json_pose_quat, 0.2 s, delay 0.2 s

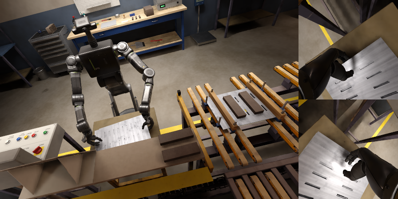R 570 -157 44, -3 58 -82, 4 -82 -58, 25, tips 15 27 124, 24 68 126, 6 66 125, -10 40 66, -21 39 60. L 548 232 26, 4 -64 -77, 5 -77 64, 24, tips 15 -28 124, 23 -68 125, 6 -65 126, -10 -40 66, -21 -39 60. Base. Camera 1277 322 1065, -71 0 -70, 19 97 -18
{"right": {"position": [0.570, -0.157, 0.044], "rotation": [0.303, -0.953, -0.023, 0.008], "gripper": 0.025, "thumb": [0.015, 0.027, 0.124], "index": [0.024, 0.068, 0.126], "middle": [0.006, 0.066, 0.125], "ring": [-0.010, 0.040, 0.066], "little": [-0.021, 0.039, 0.060]}, "left": {"position": [0.548, 0.232, 0.026], "rotation": [0.339, 0.940, 0.029, 0.009], "gripper": 0.024, "thumb": [0.015, -0.028, 0.124], "index": [0.023, -0.068, 0.125], "middle": [0.006, -0.065, 0.126], "ring": [-0.010, -0.040, 0.066], "little": [-0.021, -0.039, 0.060]}, "base": [0.000, 0.000, 0.000]}

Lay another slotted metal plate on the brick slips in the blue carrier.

{"right": {"position": [0.571, -0.184, 0.052], "rotation": [0.322, -0.946, -0.026, 0.010], "gripper": 0.024, "thumb": [0.015, 0.026, 0.124], "index": [0.024, 0.065, 0.125], "middle": [0.006, 0.067, 0.125]}, "left": {"rotation": [0.341, 0.940, 0.028, 0.009], "gripper": 0.013, "thumb": [0.015, -0.034, 0.124], "index": [0.024, -0.068, 0.125], "middle": [0.006, -0.055, 0.126], "ring": [-0.010, -0.040, 0.067]}, "base": [0.000, 0.000, 0.001]}
